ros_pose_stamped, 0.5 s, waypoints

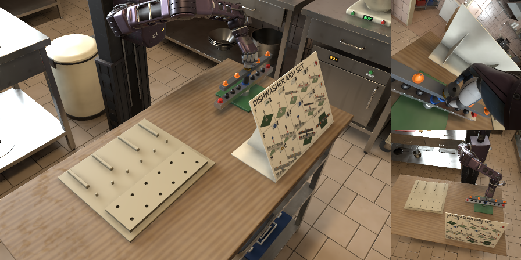R 537 41 162, 0 0 -100, 92 -39 0, 19, tips 13 17 104, 13 60 106, 5 37 57, -8 34 51, -18 33 46. Base. Camera 957 -1120 913, -36 64 -68, 86 51 1
pose: {position: {x: 0.5369, y: 0.0415, z: 0.1624}, orientation: {x: 0.833, y: 0.553, z: 0.001, w: 0.000}}
gripper: {position: 0.0190}
thumb: {thumb_x: 0.0126, thumb_y: 0.0170, thumb_z: 0.1044}
index: {index_x: 0.0125, index_y: 0.0604, index_z: 0.1055}
middle: {middle_x: 0.0054, middle_y: 0.0368, middle_z: 0.0573}
ring: {ring_x: -0.0081, ring_y: 0.0345, ring_z: 0.0513}
little: {little_x: -0.0180, little_y: 0.0331, little_z: 0.0465}
base: {forward: 0.0000, left: 0.0000, turn_left: 0.000}

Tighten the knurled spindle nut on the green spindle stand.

pose: {position: {x: 0.5366, y: 0.0414, z: 0.1622}, orientation: {x: 0.834, y: 0.552, z: 0.000, w: 0.000}}
gripper: {position: 0.0277}
thumb: {thumb_x: 0.0126, thumb_y: 0.0120, thumb_z: 0.1044}
index: {index_x: 0.0125, index_y: 0.0667, index_z: 0.1055}
middle: {middle_x: 0.0054, middle_y: 0.0368, middle_z: 0.0603}
ring: {ring_x: -0.0081, ring_y: 0.0334, ring_z: 0.0543}
little: {little_x: -0.0181, little_y: 0.0331, little_z: 0.0486}
base: {forward: -0.0001, left: -0.0002, turn_left: 0.000}
